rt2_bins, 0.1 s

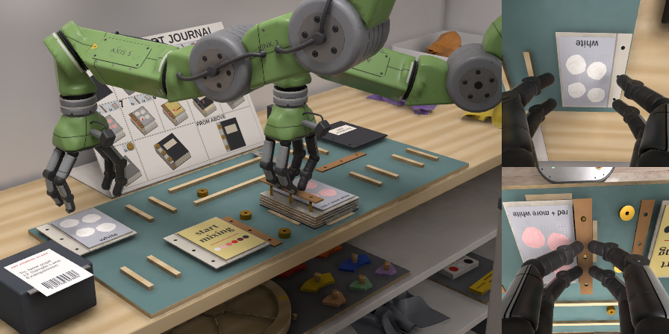R 393 44 75, 0 0 -100, 1 100 0, 4, tips 19 -9 146, 18 11 147, -18 11 147, -18 -12 147. L 588 342 85, 0 0 -100, 1 100 0, 75, tips 18 45 147, 18 -45 147, -18 -46 146, -18 45 147. Base. Camera -496 939 626, 69 -62 -38, -67 -74 -2

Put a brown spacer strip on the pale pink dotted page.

0 128 128 126 128 128 128 255 128 128 128 128 128 128 128 128 128 128 128 128 128 128 128 128 128 128 102 128 128 128 128 128 128 128 128 128 128 128 128 128 128 128
